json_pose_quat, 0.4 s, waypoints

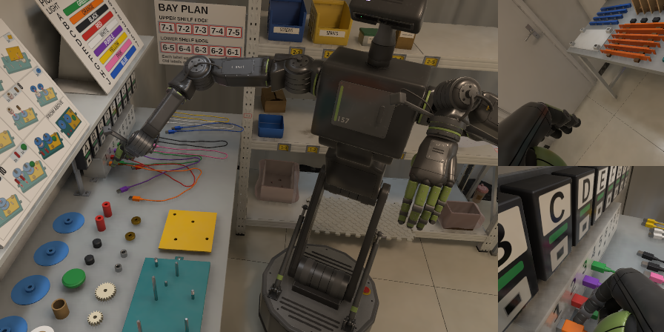R 340 -746 48, 26 -49 -83, -86 -50 2, 1, tips 15 36 124, 16 59 125, 7 45 63, -10 43 56, -22 42 51. L 460 178 372, 0 0 -100, -100 0 0, 96, tips 15 12 123, 21 -106 124, 4 -106 125, -13 -107 122, -28 -104 102. Base. Camera 1153 124 889, -73 -32 -60, -44 90 6
{"right": {"position": [0.340, -0.746, 0.048], "rotation": [0.154, 0.832, -0.474, 0.246], "gripper": 0.001, "thumb": [0.015, 0.036, 0.124], "index": [0.016, 0.059, 0.125], "middle": [0.007, 0.045, 0.063], "ring": [-0.010, 0.043, 0.056], "little": [-0.022, 0.042, 0.051]}, "left": {"position": [0.460, 0.178, 0.372], "rotation": [0.001, 0.707, -0.707, -0.001], "gripper": 0.096, "thumb": [0.015, 0.012, 0.123], "index": [0.021, -0.106, 0.124], "middle": [0.004, -0.106, 0.125], "ring": [-0.013, -0.107, 0.122], "little": [-0.028, -0.104, 0.102]}, "base": [0.000, 0.000, 0.000]}

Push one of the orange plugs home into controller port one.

{"right": {"position": [0.342, -0.751, 0.047], "rotation": [0.154, 0.831, -0.473, 0.247], "gripper": 0.000, "thumb": [0.021, 0.066, 0.110], "index": [0.022, 0.028, 0.109], "middle": [0.006, 0.045, 0.063]}}
